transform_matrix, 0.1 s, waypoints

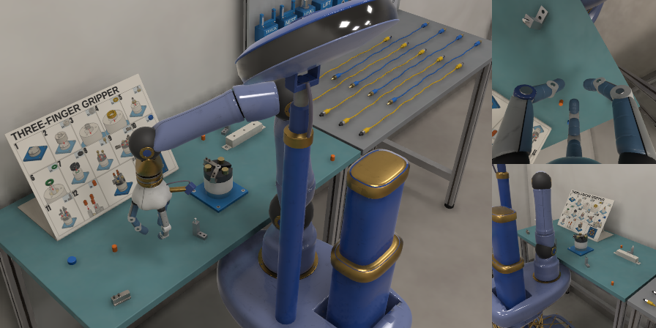R 253 278 106, 0 -1 -100, -36 93 -1, 34, tips 0 -25 146, 22 13 146, -22 13 147. Base. Camera -679 967 1170, 54 -58 -61, -73 -68 1
matrix: -0.934 -0.357 0.003 0.253 -0.357 0.934 -0.013 0.278 0.002 -0.013 -1.000 0.106; gripper: 0.034; thumb: 0.000 -0.025 0.146; index: 0.022 0.013 0.146; middle: -0.022 0.013 0.147
base: 0.000 0.000 0.000

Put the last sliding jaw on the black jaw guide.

matrix: -0.492 -0.871 0.001 0.225 -0.871 0.492 0.005 0.384 -0.005 0.001 -1.000 0.076
